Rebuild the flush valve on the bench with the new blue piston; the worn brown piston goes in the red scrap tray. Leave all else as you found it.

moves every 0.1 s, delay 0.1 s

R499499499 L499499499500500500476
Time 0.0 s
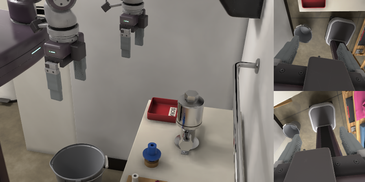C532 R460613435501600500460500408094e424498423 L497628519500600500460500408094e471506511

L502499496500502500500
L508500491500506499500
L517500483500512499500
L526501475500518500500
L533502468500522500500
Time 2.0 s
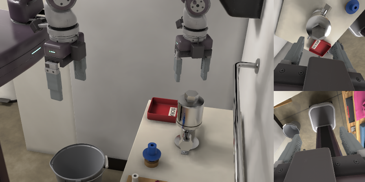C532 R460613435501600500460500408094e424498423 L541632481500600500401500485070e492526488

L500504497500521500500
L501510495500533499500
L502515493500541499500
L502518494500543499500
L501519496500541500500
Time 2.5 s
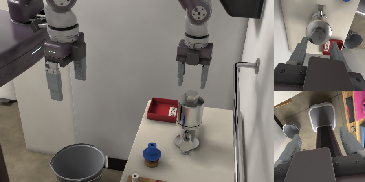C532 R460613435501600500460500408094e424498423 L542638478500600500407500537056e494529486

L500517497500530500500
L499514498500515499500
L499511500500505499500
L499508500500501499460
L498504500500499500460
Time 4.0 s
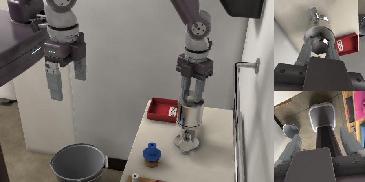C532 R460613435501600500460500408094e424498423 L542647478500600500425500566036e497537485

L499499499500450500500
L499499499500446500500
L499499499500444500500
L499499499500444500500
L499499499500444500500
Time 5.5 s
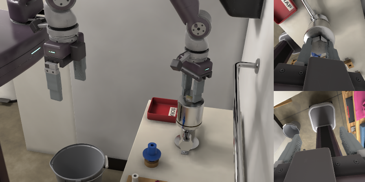C532 R460613435501600500460500408094e424498423 L542647478500600501573501431036e497537485

L500500500499445499500
L500500500499445499500
L499500500499444499500
L499500500499444499500
L499500500499446499500
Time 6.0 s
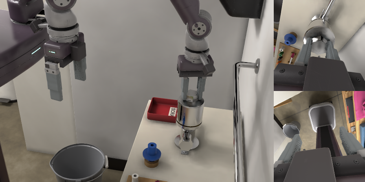C532 R460613435501600500460500408094e424498423 L542647477500600500596500527036e497537485

L499500500500451499500
L499500500500458499500
L499500500500475499500
L499500500500491499500
hold
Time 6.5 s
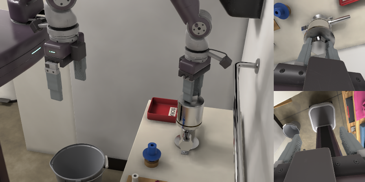C532 R460613435501600500460500408094e424498423 L542647478500600500564500576036e497537485

hold
L499500500500501499516
hold
hold
hold
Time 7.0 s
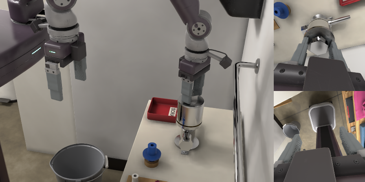C532 R460613435501600500460500408094e424498423 L543647478500600500564500577052e497537485

L498498500500503500500
L498498500500518500500
L499499499500536500500
L499499499500548500500
L499499500500554499500
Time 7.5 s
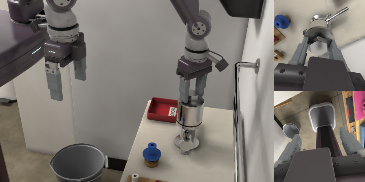C532 R460613435501600500460500408094e424498423 L542647478500600500587500549052e497537485

L499499500500556499500
L499499500500556500500
L499498499500556500500
L499499499500556500500
L498499500501556500500
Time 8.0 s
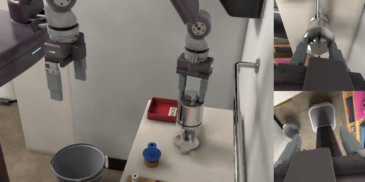C532 R460613435501600500460500408094e424498423 L543647478500600500587500450052e496537485

L498499500500556499500
L499498499500556499500
L499498500500556500500
L499499500501556500500
L499499499501556500500
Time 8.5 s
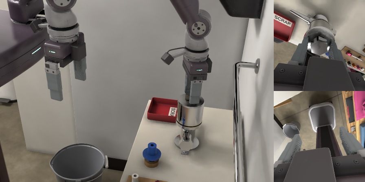C532 R460613435501600500460500408094e424498423 L542647478500600500501500400052e496537485

L499499499500556500500
L498499500500556500500
L498499500500556499500
L499498499500556499500
L499499499500556500500
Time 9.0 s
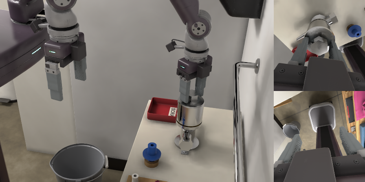C532 R460613435501600500460500408094e424498423 L542647478500600500414500449052e496537485

L499499500501557500500
L499499500501557499500
L498499500500556499500
Re500500500 L498499499500556500500e503498500
L499498499500555500500
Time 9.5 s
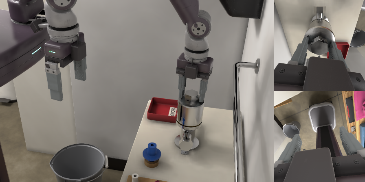C532 R460613435501600500460500408094e423498423 L542647478500600500418500558052e497537485

L499499500500550500500
L499499500500542499500
L498499500500525499500
L498499499500509500500
hold
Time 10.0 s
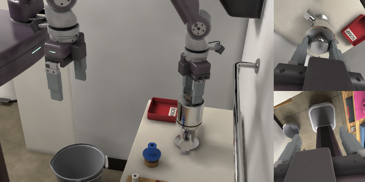C532 R460613435501600500460500408094e424498423 L542647478500600500466500594052e497537485

hold
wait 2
L498498500
L497497500
hold
hold
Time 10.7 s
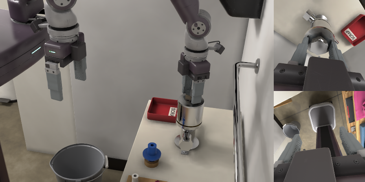C532 R460613435501600500460500408094e424498423 L542647478500600500466500594052e497536485

L499499499
hold
L499499499500500500460
L499499500500500499460
L498499500500500499460
L498499500500500500490
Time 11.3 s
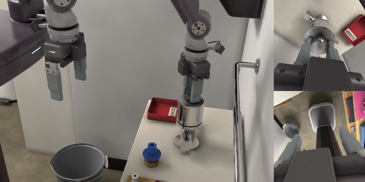C532 R460613435501600500460500408094e424498423 L542647478500600500466500594036e497537485

L498499499500490500490
L498499499500472500490
L498499500500457500500
L498499500500449500500
L498499500500446500500
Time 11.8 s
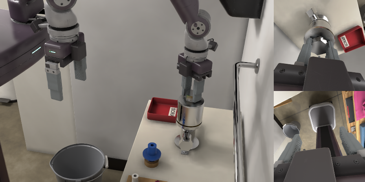C532 R460613435501600500460500408094e424498423 L542647477500600500427500569036e497536485

L498499500500444500500
L498499500499444500500
L498499500499444500500
L498499500499444500500
L498499500499444500500
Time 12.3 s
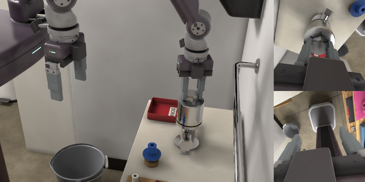C532 R460613435501600500460500408094e423498423 L542647477500600501401501483036e497536485

L498499500499444500500
L497499500499444500500
L497499500499444500500
L497499499499444500500
L497499499499444500500
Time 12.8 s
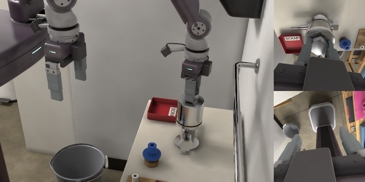C532 R461613435501600500460500408094e423498423 L543646478500600501465501406036e497537485

L497499499499444500500
L497499499499444500500
L497499499499444500500
L497499499499444500500
L497499499499444499500
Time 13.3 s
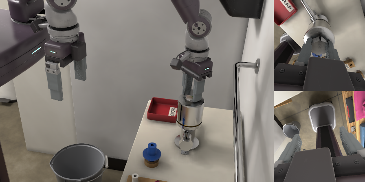C532 R460613435501600500460500408094e423498423 L542646478500600501564501423036e497537485

L497499499499444499500
L498499499499444499500
L498499499499444499500
L498499499499444499500
L498499499499447499500
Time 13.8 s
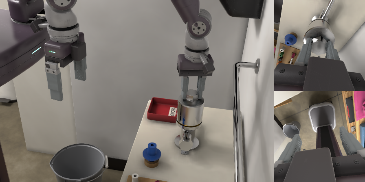C532 R460613435501600500460500408094e423498423 L542646478500600501599500516036e496537485

L498499499499453499500
L498499499499466499500
L498499499500484499500
hold
hold
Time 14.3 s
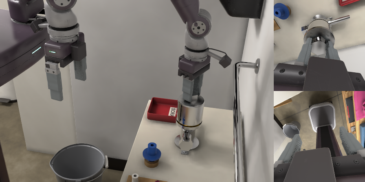C532 R460613435501600500460500408094e423498423 L542646478500600500565500576036e496537485

hold
L498499499500500500516
hold
hold
hold
L500499499500510499500
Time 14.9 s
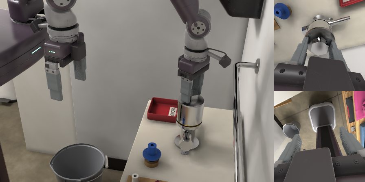C532 R460613435501600500460500408094e423498423 L542646478500600500564500577052e496537485

L500499499500528499500
L499499500500543500500
L499498500500552500500
L498498500500555500500
L498499499500556500500
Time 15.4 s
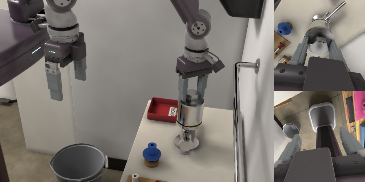C532 R460613435501600500460500408094e424498423 L542646478500600500595500531052e496537485

L499499499500556500500
L499499500500556499500
L499499500500556499500
L499499500500556500500
L498499499500556500500
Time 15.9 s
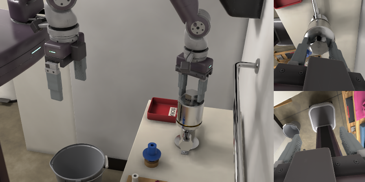C532 R460613435501600500460500408094e424498423 L542646478501600500574499433052e496537485

L498499499500556500500
L499498500501556500500
L499499500501556500500
L499499499500557500500
L498499499500556500500
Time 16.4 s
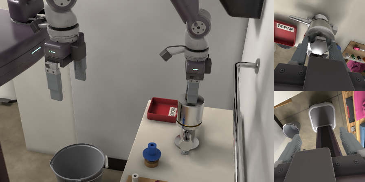C532 R460613435501600500460500408094e424498423 L542646478500600500480500402052e496537485

L498498500500556499500
L499499500500556499500
L499499500500556500500
L498499500501556500500
L499499500500556499500
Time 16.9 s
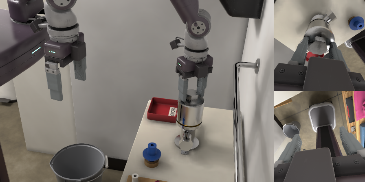C532 R460613435501600500460500408094e424498423 L542646478500600500405500468052e496537485

L499499499500556499500
L499499499500556499500
L499498499501556500500
L499498500501553500500
L498499500500548500500
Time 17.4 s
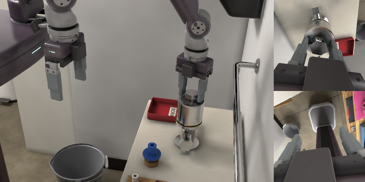C532 R460613435501600500460500408094e424498423 L542646477500600500431500573052e496537485

L498499500500534500500
L499499500500516499500
hold
hold
hold
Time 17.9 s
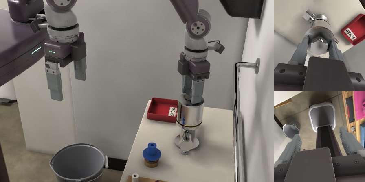C532 R460613435501600500460500408094e424498423 L542646478500600500466500594052e496537485

L499499499500500500460
L499499499500500500460
L498499499500500500462
hold
L498499499500490500500
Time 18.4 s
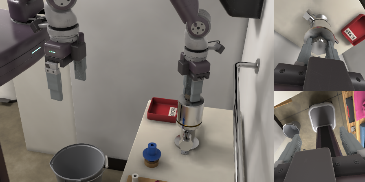C532 R460613435501600500460500408094e424498423 L542646478500600500466500594036e496537485

L498498499500473500500
L498498500500458500500
L498498500500450500500
L498498500499447500500
L498498500499445500500
